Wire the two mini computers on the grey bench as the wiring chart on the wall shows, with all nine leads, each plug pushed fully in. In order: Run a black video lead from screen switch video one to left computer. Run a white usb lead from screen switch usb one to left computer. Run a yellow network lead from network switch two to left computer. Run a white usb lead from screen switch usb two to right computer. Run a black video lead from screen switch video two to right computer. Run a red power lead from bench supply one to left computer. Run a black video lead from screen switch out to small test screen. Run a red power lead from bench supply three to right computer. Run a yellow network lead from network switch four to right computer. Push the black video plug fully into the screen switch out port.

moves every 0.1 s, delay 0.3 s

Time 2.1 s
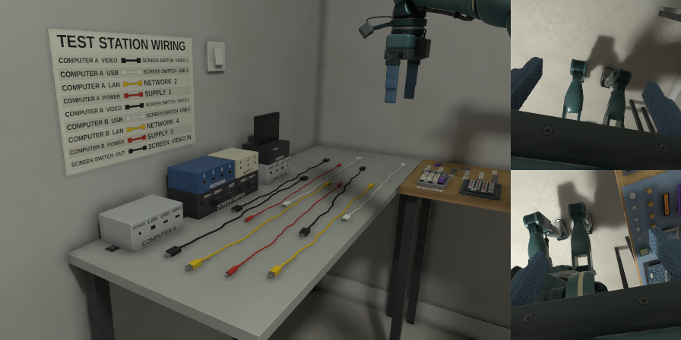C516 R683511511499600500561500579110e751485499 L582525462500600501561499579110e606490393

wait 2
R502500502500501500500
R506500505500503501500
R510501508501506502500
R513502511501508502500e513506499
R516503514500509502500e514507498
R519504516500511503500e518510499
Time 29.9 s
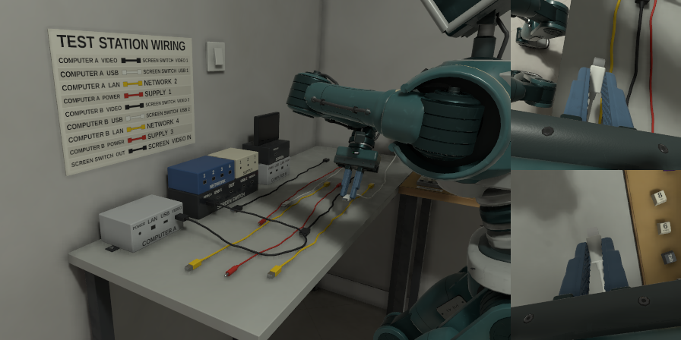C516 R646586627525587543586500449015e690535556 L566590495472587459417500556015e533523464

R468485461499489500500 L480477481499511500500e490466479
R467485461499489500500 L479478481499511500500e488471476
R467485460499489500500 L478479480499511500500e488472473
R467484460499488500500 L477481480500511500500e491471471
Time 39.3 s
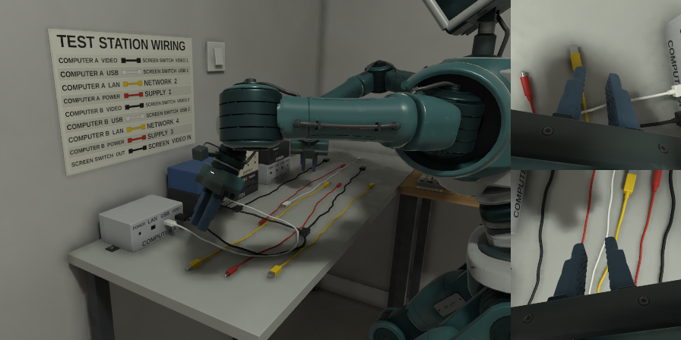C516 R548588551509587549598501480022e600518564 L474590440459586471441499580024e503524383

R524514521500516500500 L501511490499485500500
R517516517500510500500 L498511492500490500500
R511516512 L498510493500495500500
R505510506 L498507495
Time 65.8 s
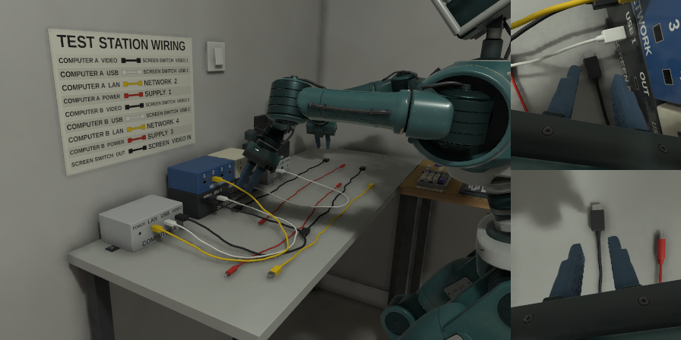C516 R574592644521587545591500458028e630527591 L496594512452586480446490584035e522526451

hold
hold
R500500500
R500501501 L500501501
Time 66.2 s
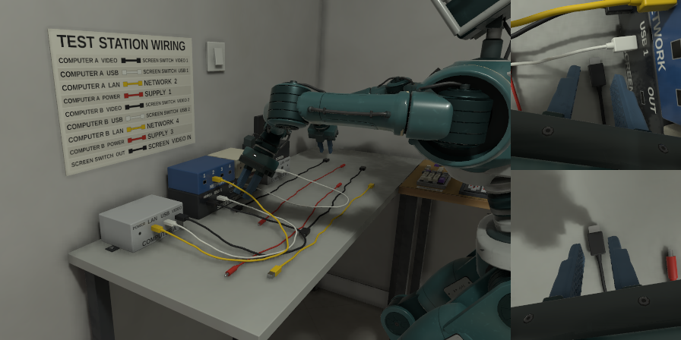C516 R578597650525587543586500450028e627531590 L495597510454586476439490579035e522528451

R501507503501501500500 L497507501500499500500
R501514505501502500500 L493514501500498499500
R501518505500502500500 L493518501
R501518503 L496518501500499500500
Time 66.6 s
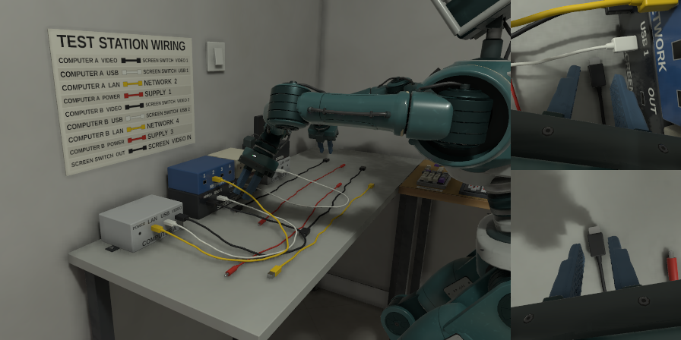C516 R578598651525587543587500450028e627531590 L494597510454586477440489579035e522528451

R501513501500501500500 L498514502
R500509500 L499509501
R499505500 L499504500
L500502500
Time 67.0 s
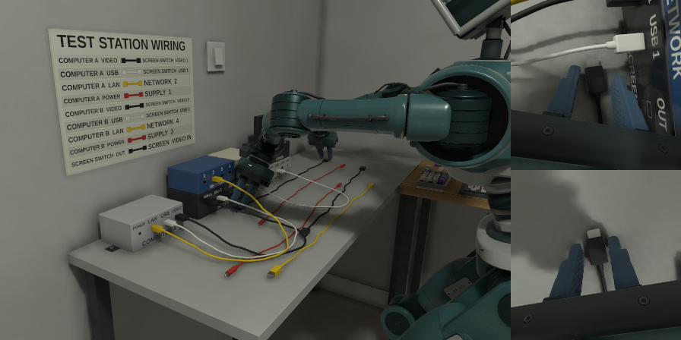C516 R579605653526587543585500448028e624536589 L492605511456586475437490577035e523533453

hold
R500501500500500500473 L500502500500500500465
hold
hold
hold
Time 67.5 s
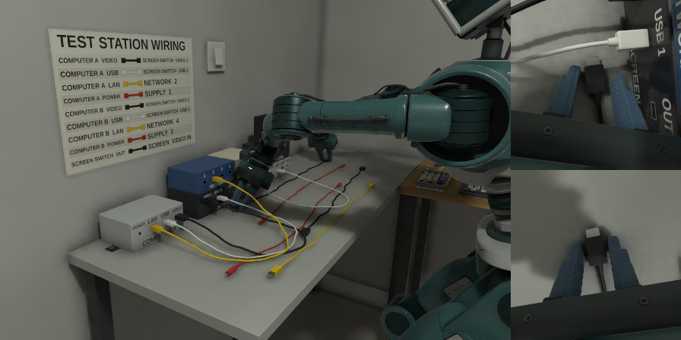C516 R579607653526586543585500447028e623537588 L492606511456586475438490577035e524534454

hold
hold
hold
hold
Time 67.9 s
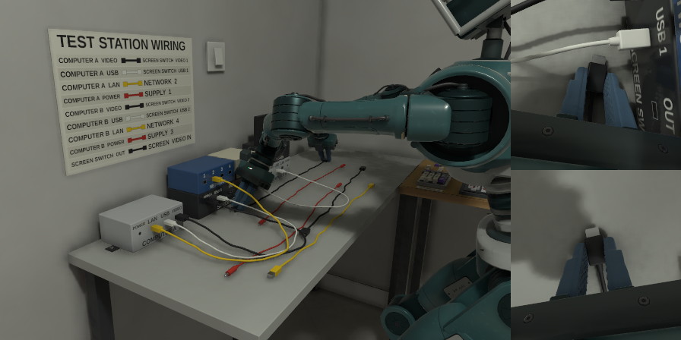C516 R579607653526586543585500447019e623537588 L492607511456586475437490577020e524534454

R502490499 L501491499
R506478497 L504479497
R515468490e530472513 L515469492e494476488
R525466483 L525467486
R531470478 L531470482499497499500
R534476476500499500500 L536476480498494498500
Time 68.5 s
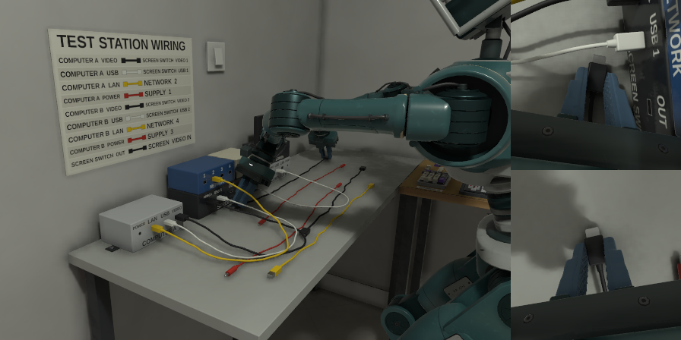C516 R580602652526586543585500447019e626534590 L493602511455586476438490577019e523531453

R538483475 L539483478498493498500
R541489474 L542489476498493498500
R541493474499500499500 L542492475497493498500e500488495
R541494473 L542493475497493498500e502482498
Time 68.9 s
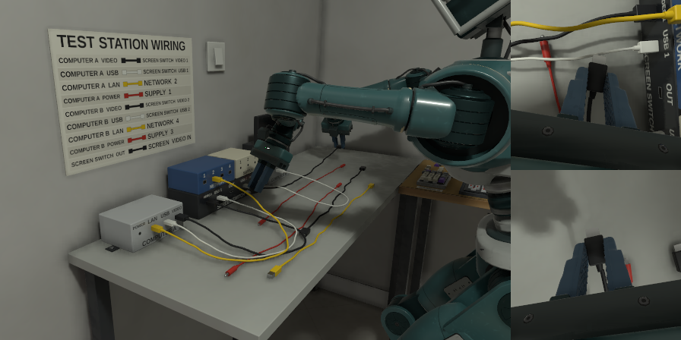C516 R591590644526586543585501448019e647523595 L504591505457586475436490576019e520522446

R542494473 L542494475498493498500e504477500
R541494474500500500500 L542494475498493498500e504482501
R541494474 L543494475498493498500e504483501
R542493473499499499500 L543494475498493498500e506482504
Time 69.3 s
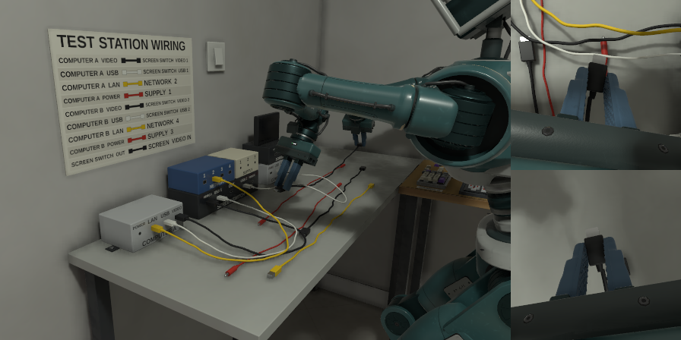C516 R610585631525587543586501449019e669523594 L524585493462587467428494569019e520516443

R542494473 L543494475498493498500e505487505
R535494474500499500500 L539493479498494498500e504493506
R508490471500493500500 L523488498499503498500
R479486469500486499500 L505484517499512499500
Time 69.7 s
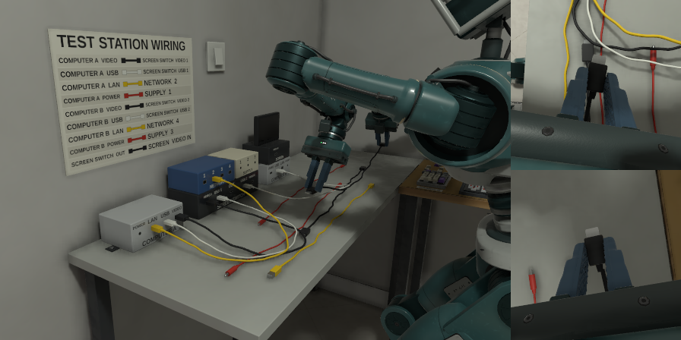C516 R626583620525587543586501449019e690528587 L540583483467587463422497562019e522508444

R465485468500482499500 L497482526500516500500e510486512
R463486467499482500500 L496481527501517500500e514477511
R464486467499482500500 L496480526501517500500e513479509
R464485467500482500500 L495481527500517500500e509487507
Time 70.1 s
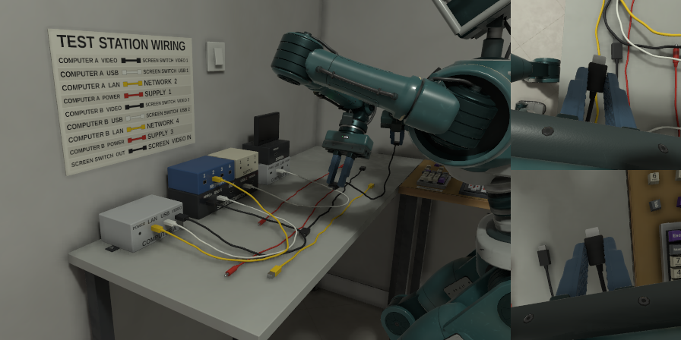C516 R633578606520586546592501460019e697531582 L553577480467587462424500565019e525504447

R464486468500482500500 L494483528500517500500e507493506
R464486468499482500500 L493484528501518500500e505494504
R464485467499483500500 L491486528501518500500
R464485467500483500500e459476506 L488490528501517500500
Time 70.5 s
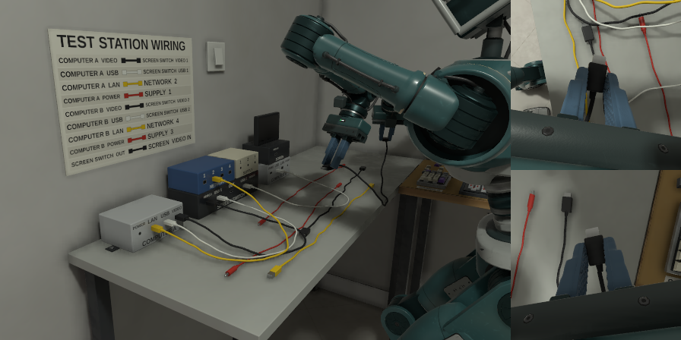C516 R619572593508586550599500483019e684525589 L552570490459587471441499580019e530496452

R464486468500482500500e460477502 L485495528501517500500
R463487469499482501500e461480498 L483498528501517500500
R460491472499482501500e461484496 L481502526501517500500
R457494476500482500500 L480506524501517500500
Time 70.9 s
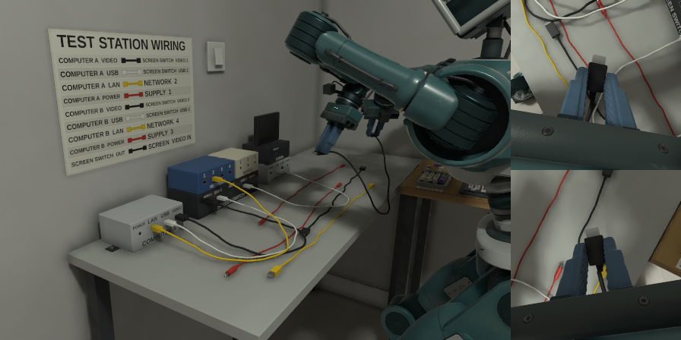C516 R601565577494586550599500513019e665515593 L547563504453587485467499594019e532495453

R454500482500482500500 L478510522501517500500
R452506488499482501500 L478512521501517500500e491515495
R452512495500482501500 L478513520501518500500e490517494
R452516501500482500500 L478513519501518500500
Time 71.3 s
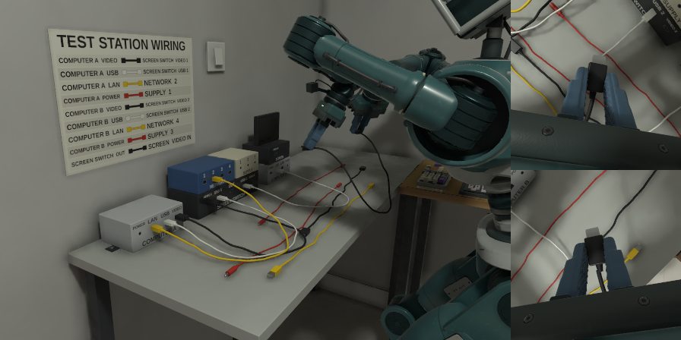C516 R583561564480586546592500540019e647507592 L539563516451587498493498600019e530497454

R453518505500482500500 L477514519501517500500
R454520507500482501500 L478516518501517500500
R455523509500482501500 L478517517501517500500
R457525511500484501500e484514497 L478517517500517500500
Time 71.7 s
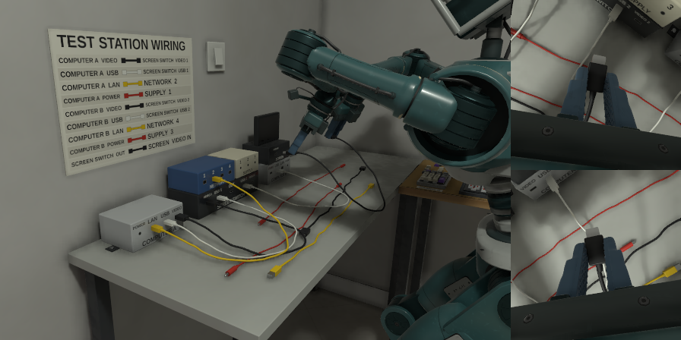C516 R562565561469587539577500563019e634509590 L529569525452587512520497598019e527504451

R460527513500489501500e482513495 L477520517500514500500
R464529515500494501500 L476522517501510500500
R473525514 L479520514501506500500
R483518511500499500500 L485515510
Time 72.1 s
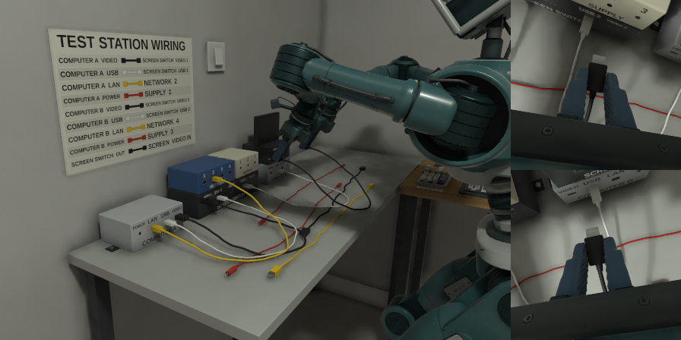C516 R541575565460587529558500581019e626515588 L519576533457587525544497590019e524510449

R493509507 L494508505
R498503503
hold
hold
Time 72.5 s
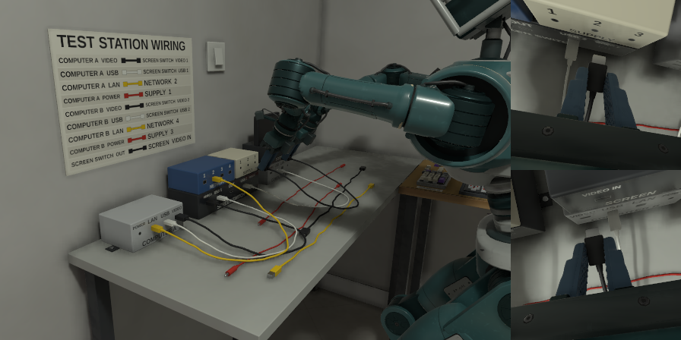C516 R529585570458587526553500585019e619521586 L510585539460587529553496585019e523517451

hold
hold
R498510498 L501510502
R496520495500500501500 L502520504500501500500
R494524495 L502524506501501500500
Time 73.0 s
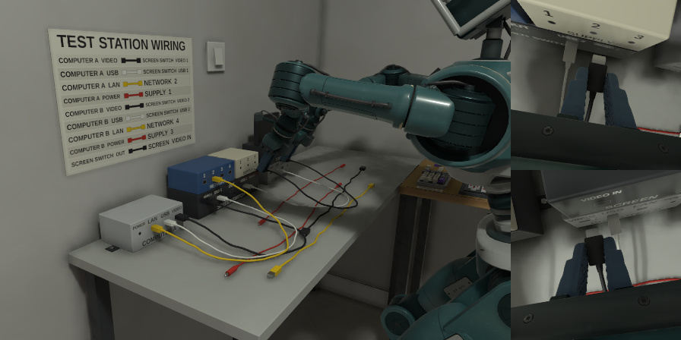C516 R528586570457587526553500585019e618521586 L510585540460587530553496585019e523518452

R494522496 L501521506
R494517499 L498517505
R494511501 L496511504
R493505503 L494505504
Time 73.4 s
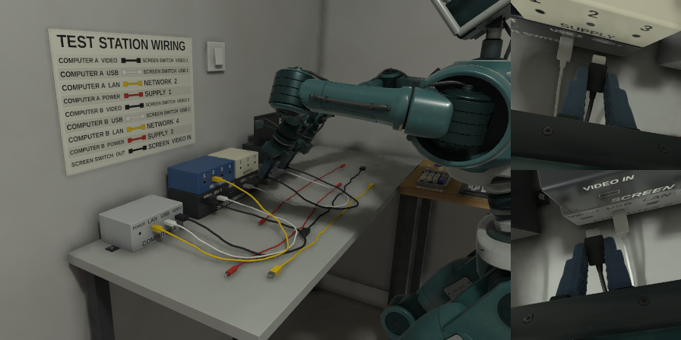C516 R527593569457586526553501585019e616525585 L510592541460586530554495584019e523522454

R493502505 L493502504
R493500504 L493500505
R493499504 L493499505
R493499504501500501500 L493499504
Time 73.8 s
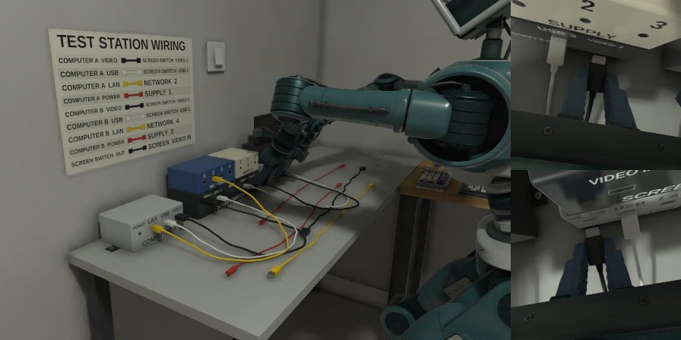C516 R524598569457586526553500585019e613528583 L509598543460586531554495584019e524526456

R491499506 L491499505
R489499507 L489499507
R488499508 L487499507
L489499506
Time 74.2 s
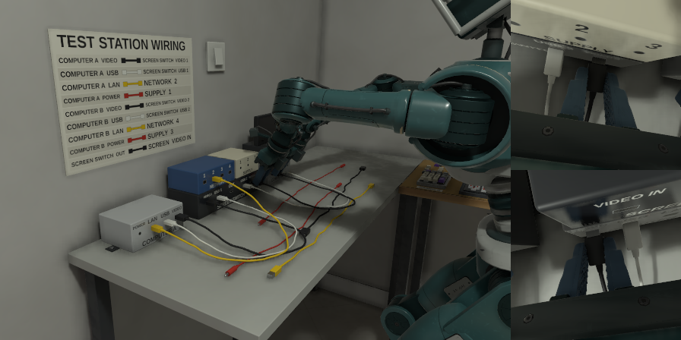C516 R522598571457586526553500585019e612529582 L507598545460587530554495584019e525527457

L491499505
R497500503 L495499502
R501500500 L500500499
R501500500 L500500499
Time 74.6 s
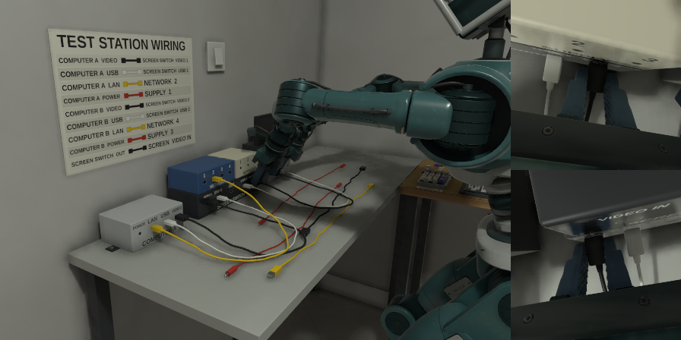C516 R520598571458587526553500585019e610529581 L505598546461587529554496584019e526527458

R501500500 L500500499
hold
hold
hold
